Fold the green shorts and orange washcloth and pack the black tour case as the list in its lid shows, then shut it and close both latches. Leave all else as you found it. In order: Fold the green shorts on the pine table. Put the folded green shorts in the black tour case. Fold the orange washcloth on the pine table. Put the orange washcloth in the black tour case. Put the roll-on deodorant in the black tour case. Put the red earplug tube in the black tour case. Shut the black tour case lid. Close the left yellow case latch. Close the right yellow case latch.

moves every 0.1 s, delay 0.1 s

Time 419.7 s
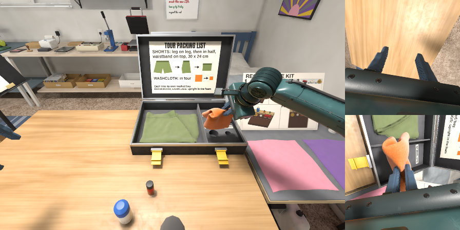C538 R552589368490582557484442580011e612557288 L405571305500594534501534406060e367538225 E500538

R508501529506506501500
R508503530506506501500
R508504531506505501500
R508504532505505501500e489500509
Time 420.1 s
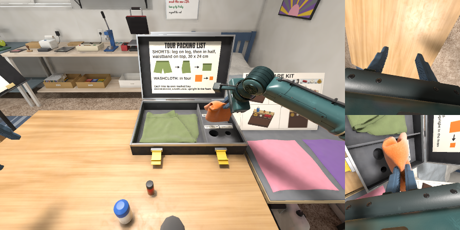C538 R555590380494578563492437577011e608558291 L405571305500594534501534406060e367538225 E500538

R507504533505505501500
R506503532506505501500
R505504526505505500500
R503502519504504500500
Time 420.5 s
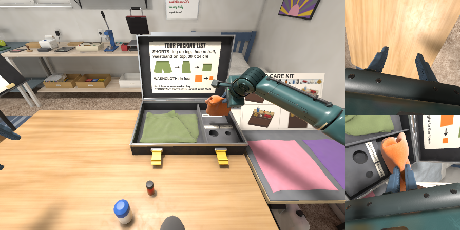C538 R558592394498573568497432573011e602559296 L405572305500594534501534406060e367538225 E500538

R501500510
hold
hold
hold
